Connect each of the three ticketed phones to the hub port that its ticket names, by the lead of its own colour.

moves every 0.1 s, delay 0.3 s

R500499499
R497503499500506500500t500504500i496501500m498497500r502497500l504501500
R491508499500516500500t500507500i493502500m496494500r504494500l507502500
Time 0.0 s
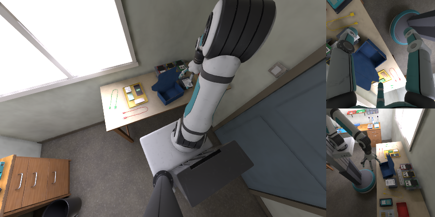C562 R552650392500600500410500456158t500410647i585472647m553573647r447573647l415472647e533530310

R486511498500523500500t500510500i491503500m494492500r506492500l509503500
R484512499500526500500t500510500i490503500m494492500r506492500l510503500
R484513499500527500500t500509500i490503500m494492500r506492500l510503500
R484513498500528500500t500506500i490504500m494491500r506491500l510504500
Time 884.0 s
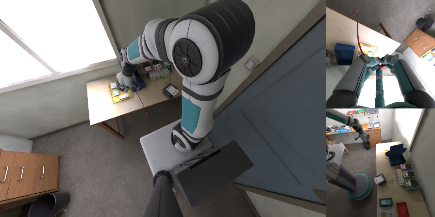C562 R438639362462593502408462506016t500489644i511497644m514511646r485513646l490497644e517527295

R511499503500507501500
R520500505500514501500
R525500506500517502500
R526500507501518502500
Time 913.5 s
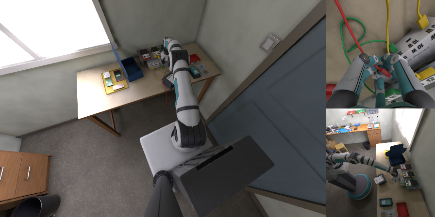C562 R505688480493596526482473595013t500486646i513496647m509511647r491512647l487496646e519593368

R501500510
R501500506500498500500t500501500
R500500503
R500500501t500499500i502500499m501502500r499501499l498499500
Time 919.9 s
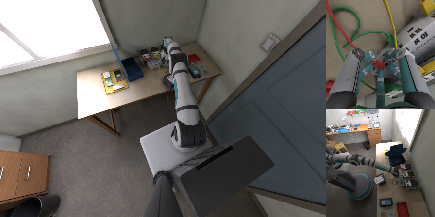C562 R506688485495596529488471595039t500472647i527491646m516523646r484522646l473491647e519598369

R500500497508501501500t500503499i497501500m499498500r501497500l503501500
R500498499507502501500t500504498i496502498m498496498r503497498l505502498
R499498501506503501500t500507497i491503496m495493496r506494496l509503496
R498497502506503501500t500507497i491503496m495492496r506494496l509503496
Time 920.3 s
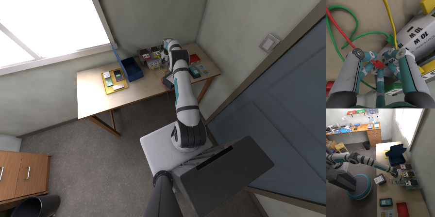C562 R506688484495593537490462592039t500472647i527491646m516523646r483521646l473491647e519589367

R498497502507503501500t500507497m495494497r505494497l508503496
R498497503507503501500t500508497i495502498m496495498r504494497l508503496
R498498502505503500500t500506498i495502498m497496498r503495498l508502497
R499497502504503500500t500505499i495502498m496495498r503495498l508502497
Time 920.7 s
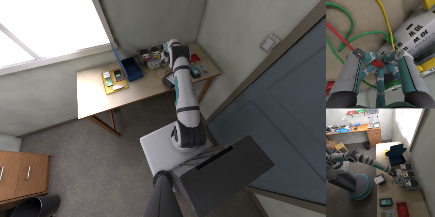C562 R506688485495589546494454588026t500477645i518494643m512516643r488517644l479493644e518585365

R499498501503503500500t500504499i495502498m495494497r503495498l508503497
R500498501503502500500t500505498i493502497m494493496r504495497l510503495
R500499501502502500500t500506497i492503496m493491495r504494497l511504494
Rt500507497i491504495m493491494r505493496l513504493
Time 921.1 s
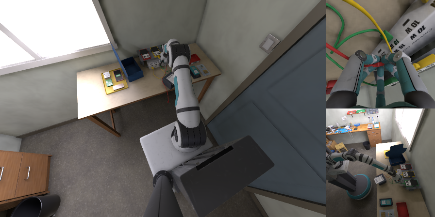C562 R505687486497585553498447585015t500484643i514495642m510513643r492511641l484495643e517584365

R500499499i490504494m492490493r505493495
Rt500508496i489504494m491489492r506492494l515505492
Rt500508495i488504493m491488491r507491493l516505491
Rt500509495i487505493m490487491r508490493l518506490
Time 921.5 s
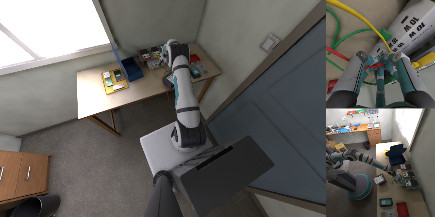C562 R505687487498584554500446584012t500486643i513495641m510512643r493509641l484495643e517584365

Rt500510495i486505492m489486490r508489492l519506489
Rt500511494i485505490m489486489r508488491l520506488
Rt500512493i483506489m488485487r509487489l521507486
Rt500513492i482506488m487484486r510486488l523507485
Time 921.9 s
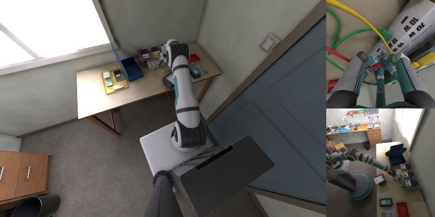C562 R505687487498584554500446584010t500487642i513496642m509512643r494509641l484495643e517584365

R501499498500499500500i481506487m486483486r510485487
R502498496500499499500t500511494i484505490m488485489r509487490l521506487
R504497493500498498500t500509495i486504492m490488491r507489492l518505489
R505496490501498497500t500507496i488504493m491489492r506491493l517505491
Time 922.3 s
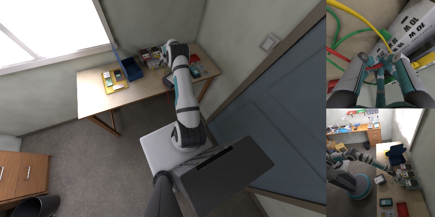C562 R505687487498584554500446584009t500488643i512496642m509511642r494509642l484496643e517583365

R507498487499498496500t500507496i489503494m491490493r506492494l516504492
R507500486497498495500t500506496i490503494m492491493l515504492
R506500488497498496500t500506497i490503495m492491494r505493495l514504493
R504500490498499497500
